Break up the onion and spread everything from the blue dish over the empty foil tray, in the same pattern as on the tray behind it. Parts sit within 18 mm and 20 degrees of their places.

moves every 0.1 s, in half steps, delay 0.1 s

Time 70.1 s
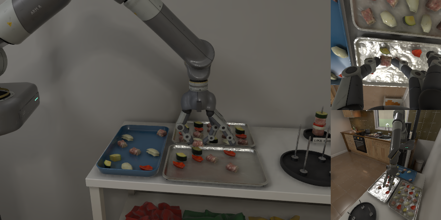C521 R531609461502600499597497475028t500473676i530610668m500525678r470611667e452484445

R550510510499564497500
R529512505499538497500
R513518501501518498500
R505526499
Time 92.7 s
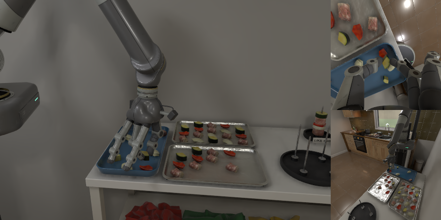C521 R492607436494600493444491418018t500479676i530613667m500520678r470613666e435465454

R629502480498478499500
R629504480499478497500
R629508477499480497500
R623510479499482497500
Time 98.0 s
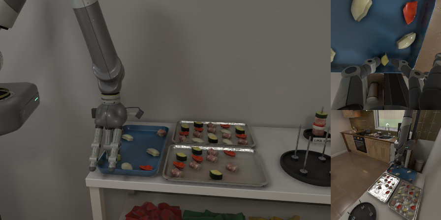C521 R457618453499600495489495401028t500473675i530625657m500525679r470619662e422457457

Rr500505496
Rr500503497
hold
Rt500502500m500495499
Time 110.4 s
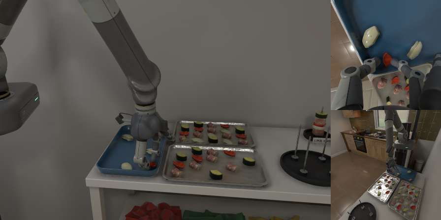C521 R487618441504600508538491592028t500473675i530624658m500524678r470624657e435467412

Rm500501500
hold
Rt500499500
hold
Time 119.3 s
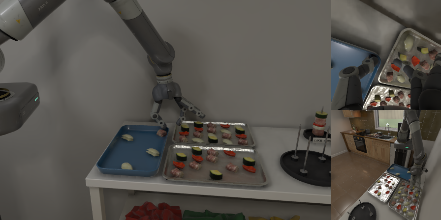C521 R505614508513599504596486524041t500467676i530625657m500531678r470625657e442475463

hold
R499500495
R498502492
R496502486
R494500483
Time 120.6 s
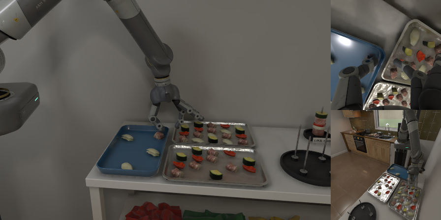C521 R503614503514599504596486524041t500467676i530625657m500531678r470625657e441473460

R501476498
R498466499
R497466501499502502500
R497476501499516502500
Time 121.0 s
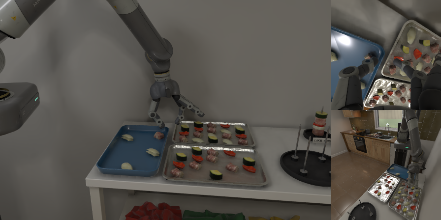C521 R503608502513599503596486523041t500467676i530625657m500531678r470625657e438470458

R495490497499534502500
R491496495499560502500
R490498494501582503500
R488500493501590503500
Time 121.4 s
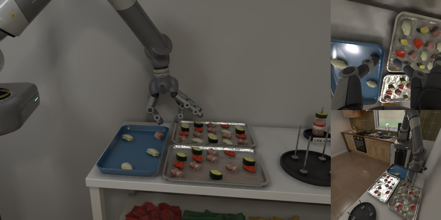C521 R502606501512599498597488480041t500467676i530625657m500531678r470625657e434468464

R488502493500592504500
R489502491502592504500
R489504491503590502500e495506520
R487504490503590502500
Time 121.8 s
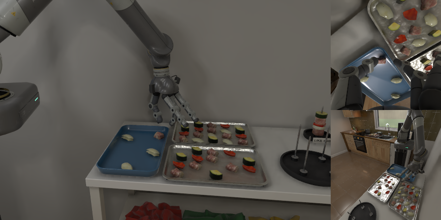C521 R499607499506600493561491421041t500467676i530625657m500531678r470625657e432469471

R489506491503592502500
R489508491503590502500
R487510490503590502500
R486510488504590500500
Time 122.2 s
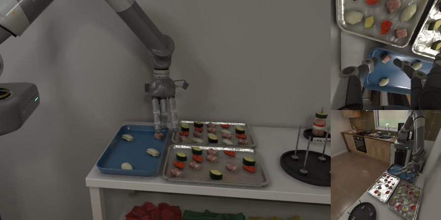C521 R496609497500600494495494400041t500467676i530625657m500531678r470625657e430470476

R488510489503586499500
R492508493501564498500
R495508497501540498500
R498506496500518500500
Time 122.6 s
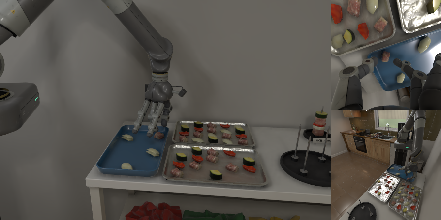C521 R494611496498600497447497415041t500467676i530625657m500531678r470625657e429471479

R499502497
hold
hold
R497512501500504500500t500504500m500497500
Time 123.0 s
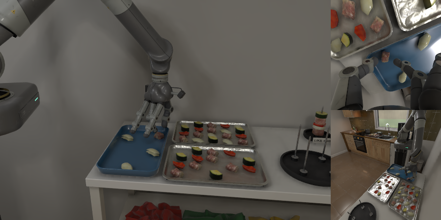C521 R494611496498600497445496416041t500467676i530625657m500531678r470625657e429471479

R495526501500506500500t500505500m500496500
R495530501500504500500t500505500
R499524502t500501500m500499500
R500518500t500504499i500497503m500494499r500498502
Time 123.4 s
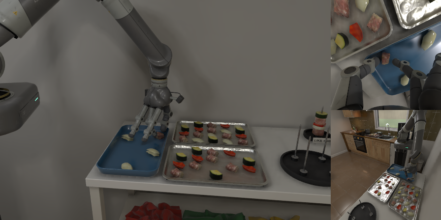C521 R493617496498600497443496418033t500471676i530625657m500528678r470625657e431474481

R500514500t500501500i500499500m500499500r500499500
R500508500t500504499i500498502m500495499r500498501
R500502500t500501500i500501499m500499500r500500499
Rt500499501i500504496m500501501r500505496
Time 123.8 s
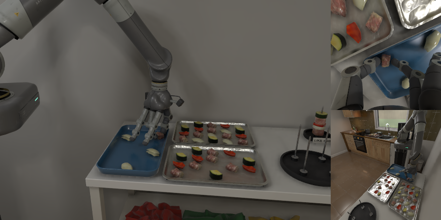C521 R493619496498600497443496418027t500474675i530622660m500524677r470619662e432475482

Rt500499501i500503497r500505496
Rt500503501m500498501r500505495
Rt500505500m500495500
Rt500506500
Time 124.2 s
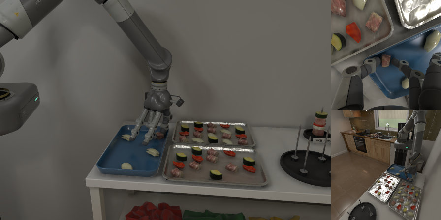C521 R493619496498600497443496418025t500475676i530621660m500523678r470623658e431475482

Rt500506500m500495500
Rt500502499m500498499
Rt500503498i500501499m500495498r500497503
Ri500499501r500496504
Rt500504499i500498502m500494499r500494505
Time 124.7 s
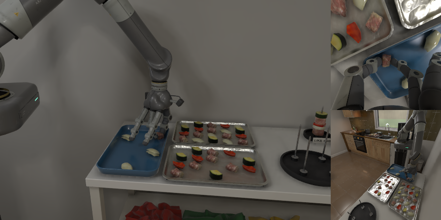C521 R493619496498600497443496418021t500477676i530621661m500521678r470623658e431475482

Ri500498502r500492506
Ri500498502r500492506
hold
R500498500i500499501r500495504
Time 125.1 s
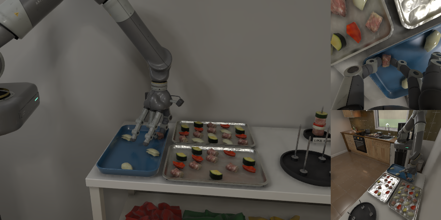C521 R493619496498600497443496418020t500477676i530618663m500521678r470615665e431475482

R500490500
R500478500
R500466500
R502462497500498500500e489478482
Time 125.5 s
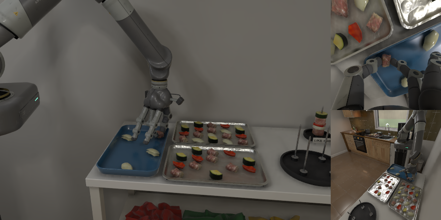C521 R493615496498600497443496418020t500477676i530617663m500521679r470611668e429473481

R515470486500482500500
R531482470500464500500
R553488448499438502500
R572490428499416502500
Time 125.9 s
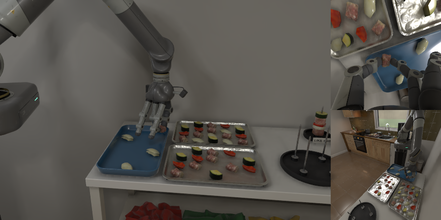C521 R498609491499600496460496408020t500477676i530617664m500521679r470611668e433471473

R580492422500410500500
R579492423500410500500
R575494426500412500500
R575496426500412500500
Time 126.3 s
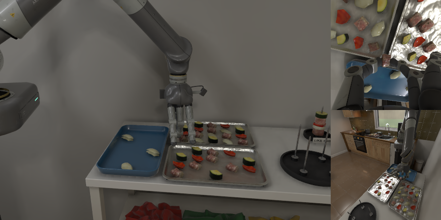C521 R515608474501600496528496404020t500477676i530617664m500521679r470611668e443475459

R575498426501412498500
R574498427499412497500
R572498428499414497500
R570500432501418498500
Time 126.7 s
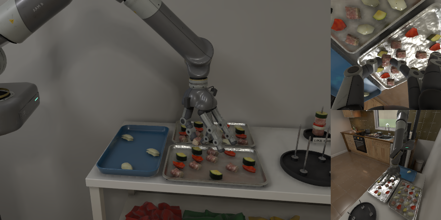C521 R532607458504600497582495443020t500477676i530617664m500521679r470611668e451482443

R569502433501420498500e532546424
R565502436499424497500e529550429
R564502438499426497500
R563502439501428498500
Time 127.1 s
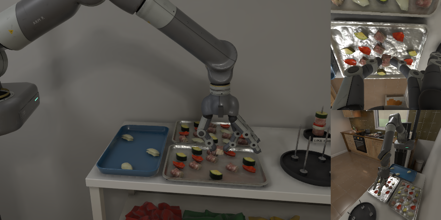C521 R547607443506600500600494500020t500478676i530617664m500521679r470611668e458493429

R559506442501432498500
R555508444501434498500
R552506449501438498500
R546508457499450497500
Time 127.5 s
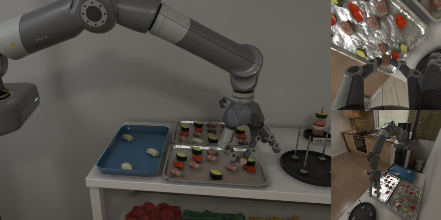C521 R559608430505600504586494550020t500478676i530617664m500521679r470611668e463510422

R534512469499462497500
R518518485499478497500
R506526497
R502526501
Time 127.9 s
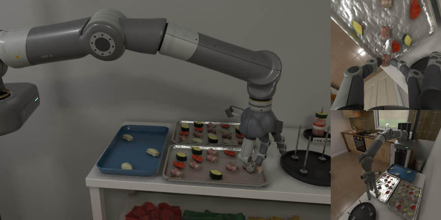C521 R565612425505600505572493569020t500478676i530617664m500521679r470611668e466520422

R500524500i500499500m500494498
R500518500
R500512500
R500506500
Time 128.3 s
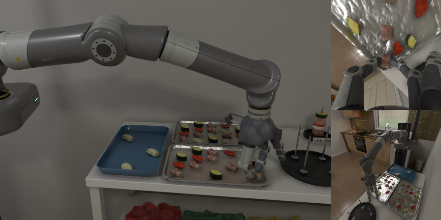C521 R565617425505600505572493569020t500477676i530612667m500521679r470611668e466523422

R500502500
hold
hold
Rt500502500i500503498m500497499
R500498500t500501500i500501500m500499500
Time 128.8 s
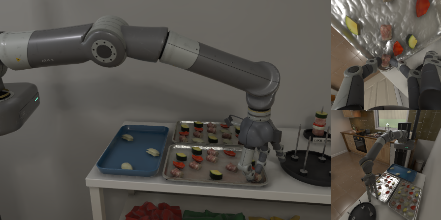C521 R566617425505600505572493569020t500477676i530611668m500521678r470611668e466523422

Rt500499500m500501500
Rt500497500m500503500
Rt500496500i500498501m500504500
Rt500494500i500502499m500506500r500503498
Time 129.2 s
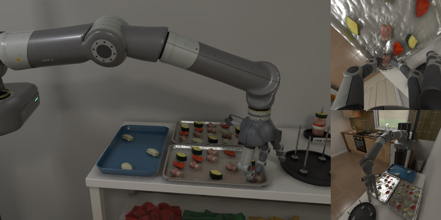C521 R566617425505600505572493569025t500475677i530610668m500523679r470611668e466523422

Ri500509494r500508494
Rt500497499i500511491r500510492
Ri500508493m500501499r500510492
R500498500t500497499m500501499
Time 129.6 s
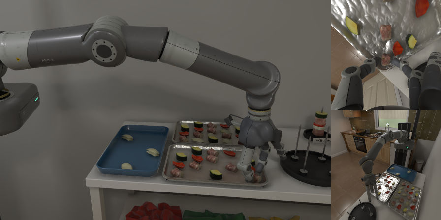C521 R566617425505600505572493569033t500471676i530617664m500528679r470620661e466523422

R500488500t500497500i500503497r500504497
R500476500m500501500r500502498
R498466499t500499500
R496464500i500505496
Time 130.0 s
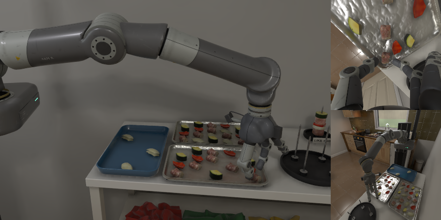C521 R565613425506600505572493569036t500469676i530615665m500528678r470622659e466520422

R479472504i500506495
R457482507499500502500r500503497
R438488508i500505496r500503497
R427490511i500505496
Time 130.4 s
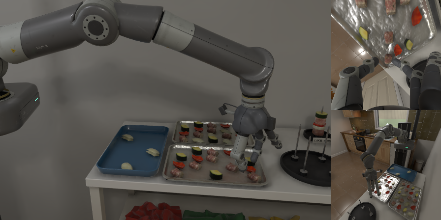C521 R557608426505600504572493569036t500469676i530617663m500528678r470619662e461504418

R422492511i500505496r500503497
R411494513i500505495r500503497e457424478
R399494515r500506495e451422481
R389494517500500504500i500504496r500507494e448422491
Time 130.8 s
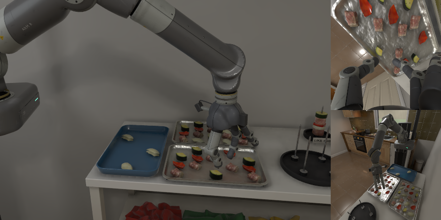C521 R538607429506600504572493569036t500469676i530621661m500528678r470618663e450486414

R378496519r500508493e444424497
R373500519i500505496r500503497e441428503
R372500518498500503500i500505496e440434507
R372502518
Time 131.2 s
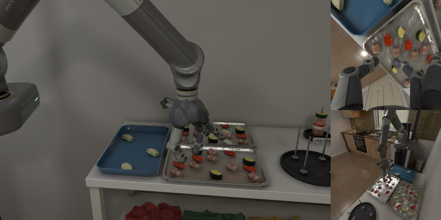C521 R510606433505600503572494569036t500469676i530624658m500528678r470624657e437469415

R373506519i500501499
R373508519i500501499
R373508519500502504500
R389510517
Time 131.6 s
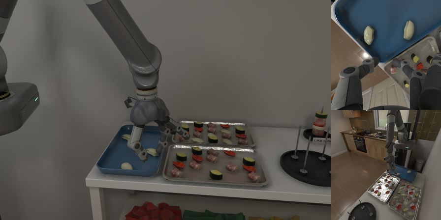C521 R482607438504600503573495568036t500469676i530623658m500528678r470624657e425458419

R424512512
R460510505
R486506501
R497502501
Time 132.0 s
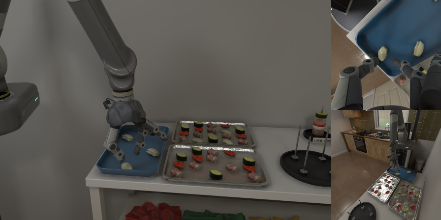C521 R471609439503600503573496568036t500469676i530623658m500528678r470624657e421455421

hold
hold
R499514502
R498526503500498500500
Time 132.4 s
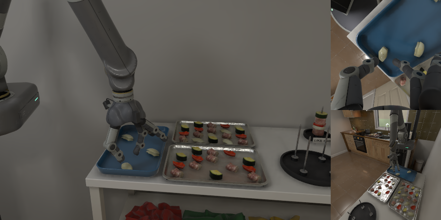C521 R471610440503600503573496568036t500469676i530623658m500528678r470624657e422456421

R498530503
R500526500
R500518500
R500512500
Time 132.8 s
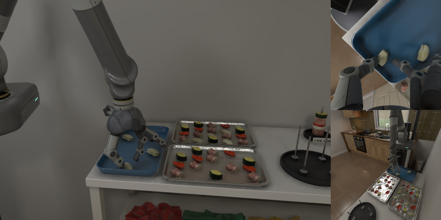C521 R471616440502600503573496569036t500469676i530623658m500528678r470624657e427459422

R500508500
hold
hold
hold
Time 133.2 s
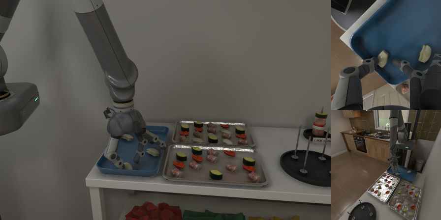C521 R471617440503600503573496569036t500469676i530623658m500528678r470624657e428459422

R504498505
R510500510
R518500517
R524500523
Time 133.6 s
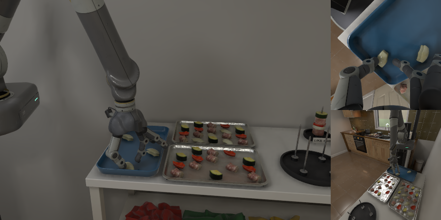C521 R473617442503600503573496569036t500469676i530623658m500528678r470624657e429460423

R525500524
R525500524
R518500517
R512500511
